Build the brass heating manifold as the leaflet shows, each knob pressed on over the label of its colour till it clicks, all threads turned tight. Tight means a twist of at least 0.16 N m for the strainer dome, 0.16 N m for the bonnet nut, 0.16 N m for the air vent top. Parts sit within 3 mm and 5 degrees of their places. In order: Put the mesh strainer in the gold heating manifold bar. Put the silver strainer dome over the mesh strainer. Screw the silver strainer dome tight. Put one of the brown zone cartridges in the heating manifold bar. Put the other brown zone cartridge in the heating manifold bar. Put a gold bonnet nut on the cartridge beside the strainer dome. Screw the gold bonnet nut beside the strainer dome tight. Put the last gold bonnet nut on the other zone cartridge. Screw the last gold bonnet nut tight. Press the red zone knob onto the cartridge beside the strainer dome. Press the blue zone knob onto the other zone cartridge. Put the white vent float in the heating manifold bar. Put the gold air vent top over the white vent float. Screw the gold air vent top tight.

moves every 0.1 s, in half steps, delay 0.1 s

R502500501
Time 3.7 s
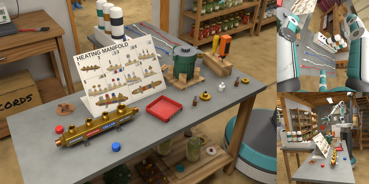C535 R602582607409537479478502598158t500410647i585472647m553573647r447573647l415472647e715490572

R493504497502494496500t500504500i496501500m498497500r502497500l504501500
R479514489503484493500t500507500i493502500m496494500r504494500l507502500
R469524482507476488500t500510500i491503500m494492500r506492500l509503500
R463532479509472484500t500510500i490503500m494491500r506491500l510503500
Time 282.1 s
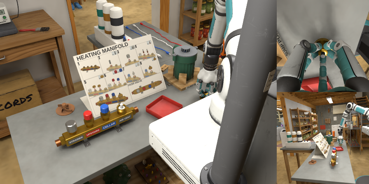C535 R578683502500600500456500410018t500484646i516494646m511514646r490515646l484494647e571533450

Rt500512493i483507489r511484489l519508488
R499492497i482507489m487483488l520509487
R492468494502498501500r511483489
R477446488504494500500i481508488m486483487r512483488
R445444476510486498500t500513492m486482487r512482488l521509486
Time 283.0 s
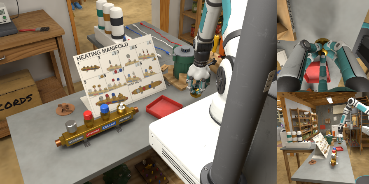C535 R558671494500599511472511405018t500484645i516495646m510514647r490515646l485494647e558517438

R403470457512474503500
R403470457510474502500
R403470457508474501500
R403470457505472502500
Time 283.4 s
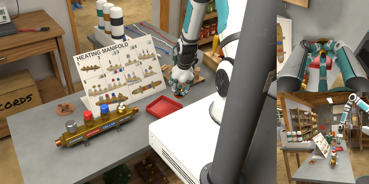C535 R537665486496598520492520402018t500484645i516495646m510514647r490515646l485494647e547510430

R402472459503472503500
R404472460499474502500t500514492m485479484l523511484
R404470460496474500500
R401468461493474497500
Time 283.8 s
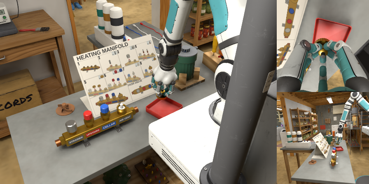C535 R516659477492598520511521403018t500484645i516495646m510514647r490515646l485494647e539506421

R401470461489472495500
R401470461485472494500
R403470462486474492500
R405472463487474490500
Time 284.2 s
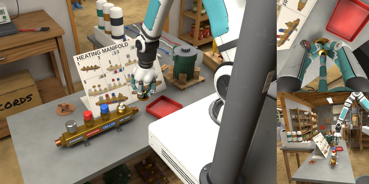C535 R494653469493599510532512406018t500484645i516495646m510514647r490515646l485495647e530506415

R413476464487474490500
R431490472488478493500
R456504481491484496500
R482504492496490498500
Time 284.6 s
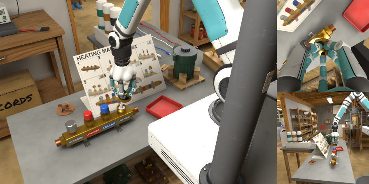C535 R477650461500600501548501412018t500484645i516495646m510514647r490515646l485495647e522509414

R496500498
R503496499499500502500
hold
hold
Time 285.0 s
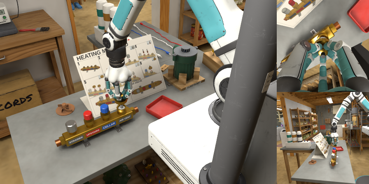C535 R475650461500600500551500414018t500484645i516495646m510514647r490515646l485495647e521509414

Ri479510486l523512484
hold
R504498500
R506498501
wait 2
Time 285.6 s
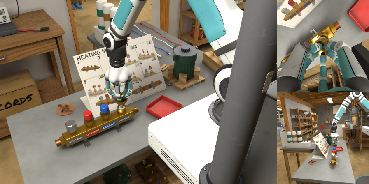C535 R476651461500600500551500414018t500484645i516496646m510514647r490515646l484495647e521509414

hold
R503512499
R500526500
R500528500501500498500
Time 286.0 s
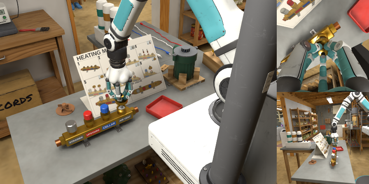C535 R476654461500600500551500414018t500485645i516496646m510514647r490515646l484495647e520511416

R502522501r514479484
R503524499
R504524500
R503516499
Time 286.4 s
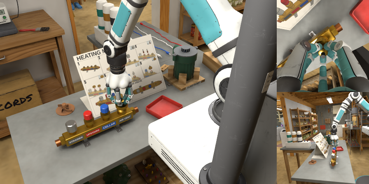C535 R475659461500600500551500414018t500484645i516496646m510514647r490515646l484495647e517514418

hold
hold
R504502500499544502500
R504502500500588500500
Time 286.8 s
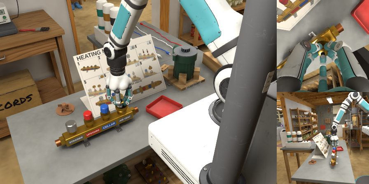C535 R475660461500600500540500408018t500484645i516496646m510514647r491515646l484495647e517514418

R504502500500606500500
R504502500500608500500
R504502500500608500500
R504502500500608500500
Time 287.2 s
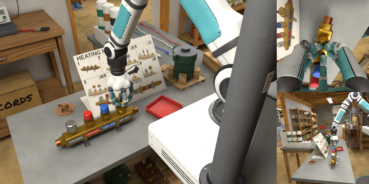C535 R475660461500600500464500407018t500484645i516496646m511514647r491515646l484496647e517515418

R505502498500608500500i478508486m484480485r512478485
R504502500500608500500
R504502500500608500500
R504502500500608500500
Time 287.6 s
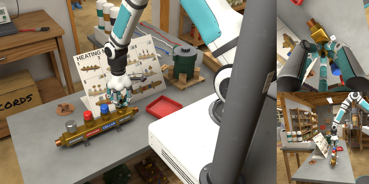C535 R475660461500600500408500461018t500484645i516496646m511514647r491515646l484496647e517514418

R504502500501608498500
R503502499501608498500
R503502499500608500500i478508485m483481484l523510484
R504502500500608500500
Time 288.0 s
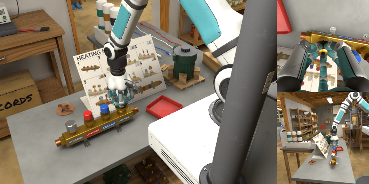C535 R475660461500600500407500538018t500484645i516496646m511513647r491515646l484496647e517514418

R504502500500608500500
R503502499500608500500
R504502502500608500500
R504502502500608500500
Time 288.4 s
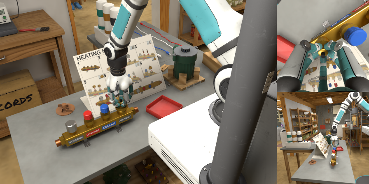C535 R475660461500600500462500593018t500484646i516496646m511513647r491515646l484495647e517515418

R504502502500608500500
R504502502500608500500
R504502502500608500500
R504502502500608500500
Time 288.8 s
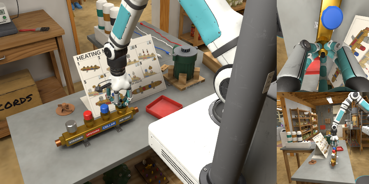C535 R475660461500600500539500592018t500484646i516496646m511513646r491514646l484495647e517515418

R504502502500608500500m482482485r511478485
R504502502500608500500
R504502500500608500500
R504502500500608500500
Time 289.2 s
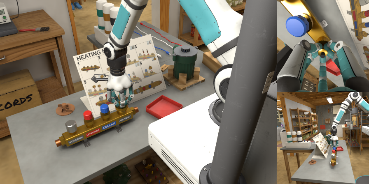C535 R475660461500600500593500536018t500484646i516496646m509514646r490514646l484494647e517515419

R504502500500608500500
R506502501500608500500
R506502501500608500500
R504502500500582500500
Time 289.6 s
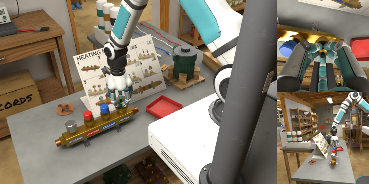C535 R475660461500600500591500459018t500484646i515496646m509514646r489514646l484494647e517515419

R504502500500538500500i479507486m485481485r513479485
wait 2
Rt500510494i484505491m489486490r510485490l517509489
Rt500503499i495502498m497496498r503495498l505503498
R505502498501498498500t500499500i501500500m500501500r499500500l499500500
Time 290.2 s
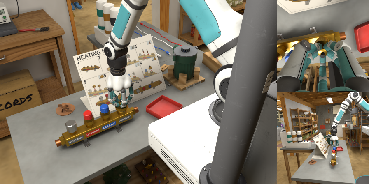C535 R475660461500600500583500445018t500484646i516495646m509514647r489514646l484494647e517515419

hold
R505504498500498500500t500499499m500501499r500500499
Ri501500500m500501500r500501500l499500500
R505502498500498500500t500497500i503499500m502502500r499502500l497499500
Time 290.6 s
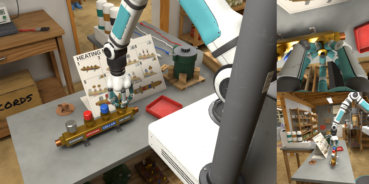C535 R475660461500600500584500446022t500482646i517495646m510516647r488516647l482493647e517515419

R505502498500490500500t500494501i506498500m504505500r497504500l493498500
R505500498500454500500i505498500r497505500l493499500
R505498498500416500500m505504500r497505500l493499500
R503496497500398500500m503502500r498504500l495500500
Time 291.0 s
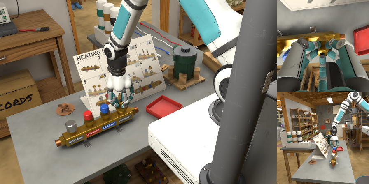C535 R475660461500600500594500467031t500477646i522493646m513520646r486519646l478492646e517515419

R503496499500394500500m501500500r500501500l499500500
R503496499500394500500m499499500r501499500l501501500
R502498501500394500500l502501500
R503498499500394500500
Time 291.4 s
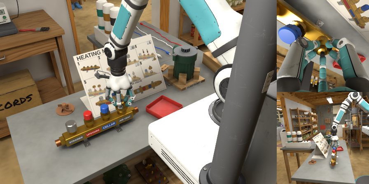C535 R476660461500600500590500543034t500476647i523493646m515520646r485520646l475492646e517515418

R503498499500394500500
R503498499500394500500l501500500
R502498501500392500500
R502498501500392500500
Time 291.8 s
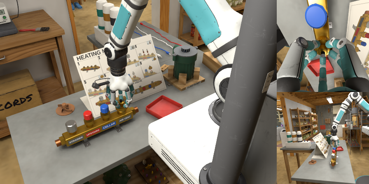C535 R475660461500600501532499595033t500476647i523493646m514519646r486520646l477493646e517514418

R503498499498394499500
R503498499498394499500
R503498499500394500500
R503498499499394502500
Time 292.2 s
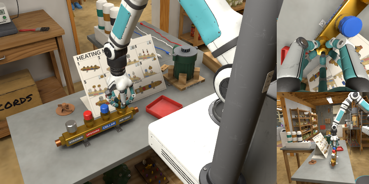C535 R475660461500600500455500589033t500476647i523493646m514519646r486520646l477493646e517515418

R503498499500394500500
R503498499500394500500
R503498499500394500500
R503498499500394500500
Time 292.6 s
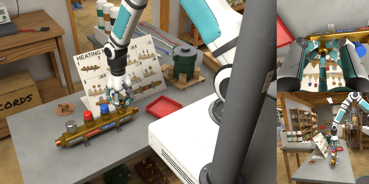C535 R475660461500600500405500530033t500476647i523493646m514519646r486520646l477493646e517514418

R503498499500394500500
R503498499500394500500
R502498501500394500500
R502498501500394500500
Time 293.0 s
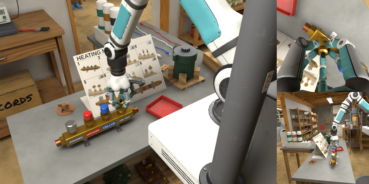C535 R475660461500600500412500453033t500476647i523493646m514519646r486520646l477493646e517514418

R503498499500394500500
R503498499500394500500
R503498499500394500500
R503498499500394500500t500501500
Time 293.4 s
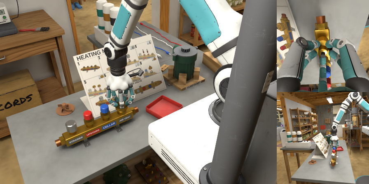C535 R475660461500600500471500404033t500476647i523493646m514519646r486520646l477493646e517514418

R504498500500394500500t500504500i497501500m498497500r502497500l503501500
R504498500500394500500t500505500i496501500r503496500l504501500
R503498499500422500500t500505500m497496500l504501500
R503498499500466500500t500505500i496501500m497496500r503496500l505501500
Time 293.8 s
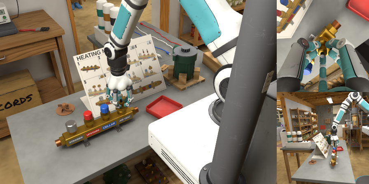C535 R476660461500600500546500411026t500480647i520494646m513517646r487517647l479494646e517514418

Rt500505500i496501500m497496500r503496500l505501500
R503498499499502502500t500501500i496501500m497496500r503496500l501500500
R503500499499530502500t500500499i496501500m500500499r500500499l500500499
R503500499500570500500t500503499i499500500m499498499r502497499l503501499
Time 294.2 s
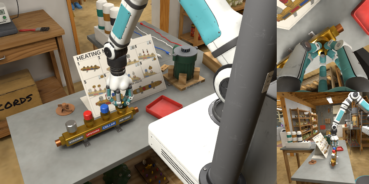C535 R475660461500600500550500413021t500482648i517494647m511514647r489515648l481494647e517514418

R502500501500596500500t500511495i490504494m493491494r507490494l513504494
R502498501500604500500t500517491i483506488m488484489r511482488l521507488
R503498499500604500500t500519489i478508484m484481484r514477483l525507484
R503498499500604500500i479508486l524505485
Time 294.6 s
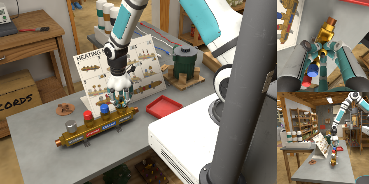C535 R475660461500600500482500402018t500484647i515495646m511513646r491516647l483496646e517515418

R503498499500606500500m483482485
R502498501500606500500i480508487r513477484
R502496501500604500500
R502496501500604500500
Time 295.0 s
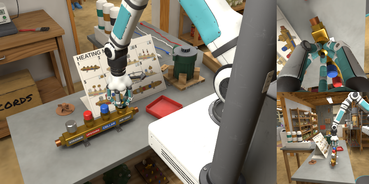C535 R475660461500600500418500443018t500484646i515495646m511512646r491515647l483496646e517515419

R502498501500604500500
R504498502500604500500i480509486m482483485r512477484l524503486
R504496502500604500500
R504496502500606500500
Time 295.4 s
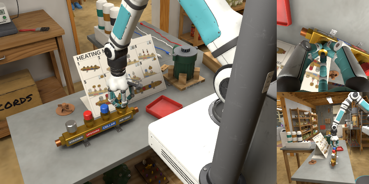C535 R475660461500600500401500516018t500484646i515495646m511513646r491515647l483495646e517515418

R504498502500606500500
R504498502500604500500
R504498502500604500500m482484485
R505498502500604500500
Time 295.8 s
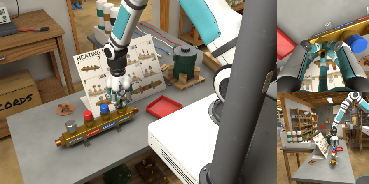C535 R475660461500600500441500581018t500484647i515495646m511513646r490515647l484495646e517515419

R505498502500604500500
R505498502500604500500
R505498502500604500500
R506498501501606498500
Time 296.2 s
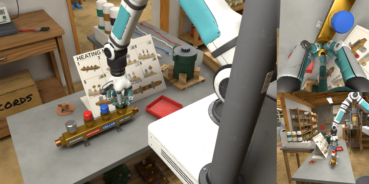C535 R475661461500600500515500599018t500484647i515495646m510513646r490514647l483494646e517515419

R506498501501606498500
R506498501500604500500m482485486l524505485
R506498501502604501500
R507498499502604501500
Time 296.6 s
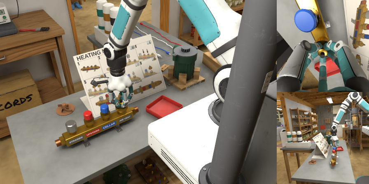C535 R475661461500600500580500560018t500483647i515495646m510513646r489514647l483494647e517515419

R507498499500604500500
R505498498500606500500
R505498498500606500500
R505498498500604500500
